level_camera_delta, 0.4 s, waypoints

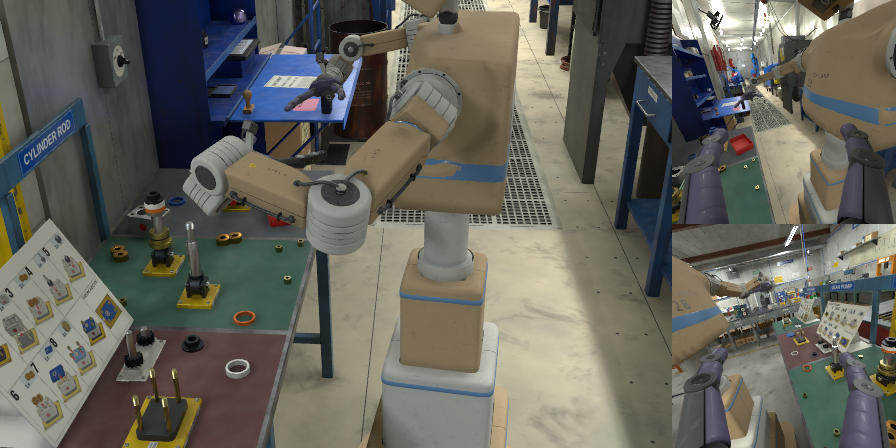R -74 625 1892, -26 7 -96, -93 26 27, 126, tips 0 -74 146, 0 74 147. L -112 529 1338, 45 7 89, 89 6 -45, 126, tips 0 75 146, 0 -74 147. Base. Camera 1013, -1 46 89, 100 3 0

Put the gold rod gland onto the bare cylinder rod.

R501500500500500500500 L501500500500500500500 B480429554
